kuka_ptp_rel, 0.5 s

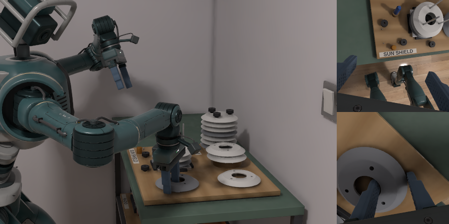R joints 83 70 -85 119 -93 81 -93, 406 -278 35, 9 11 -99, -62 -77 -14, 45. L joints 93 44 -54 129 102 -100 67, 344 110 240, 28 -29 -92, -38 -91 17, 110. Torso joints 324. Base. Camera 77 -1545 582, 24 94 -25, 97 -24 0

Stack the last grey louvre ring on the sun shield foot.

R: PTP_REL {A1 1.36, A2 0.06, A3 1.20, A4 0.13, A5 1.62, A6 1.95, A7 -0.16}
R: GRIP(27.5)
